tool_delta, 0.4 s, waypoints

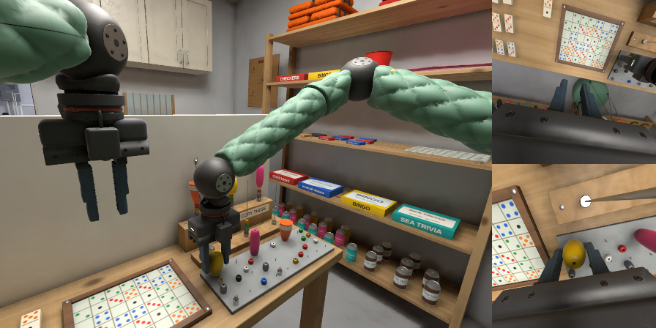R -61 360 472, 1 100 0, 77 0 64, 43. L -189 144 299, 0 100 0, 77 0 63, 24. Camera 401, 1 25 97, 100 -3 0

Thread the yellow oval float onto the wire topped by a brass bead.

R500501500500501500494 L500500500501500500500
